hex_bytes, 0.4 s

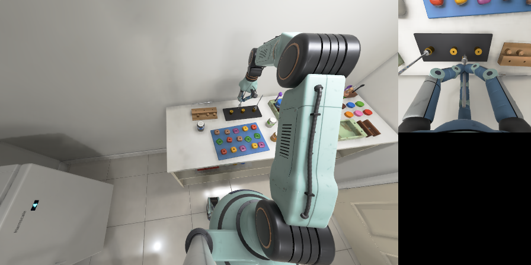R 258 593 563, -1 100 0, -93 -1 37, 0, tips 0 -8 146, 7 4 147, -7 4 146. Base. Camera 731, 0 87 49, 100 0 0

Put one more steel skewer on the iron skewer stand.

7726AE7F8800800800FF2800800800800800800800800800800800800
